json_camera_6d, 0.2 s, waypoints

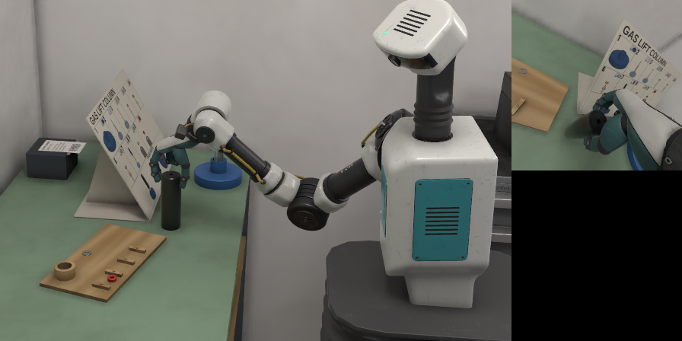R -204 21 1809, -6 91 40, -87 -24 43, 53, tips 15 13 124, 24 80 125, 6 81 125, -10 40 67, -21 39 60. Base. Camera 1692, 5 -91 -41
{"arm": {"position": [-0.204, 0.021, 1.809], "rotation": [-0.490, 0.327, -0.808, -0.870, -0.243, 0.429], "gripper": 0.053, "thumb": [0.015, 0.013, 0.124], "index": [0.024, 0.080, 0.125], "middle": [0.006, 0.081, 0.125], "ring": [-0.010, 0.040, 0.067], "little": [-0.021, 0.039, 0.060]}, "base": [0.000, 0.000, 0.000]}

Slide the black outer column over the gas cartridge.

{"arm": {"position": [-0.205, 0.020, 1.809], "rotation": [-0.496, 0.324, -0.806, -0.867, -0.242, 0.436], "gripper": 0.044, "thumb": [0.015, 0.014, 0.124], "index": [0.024, 0.072, 0.125], "middle": [0.006, 0.072, 0.125], "ring": [-0.010, 0.041, 0.066], "little": [-0.021, 0.039, 0.059]}, "base": [0.000, 0.000, 0.000]}
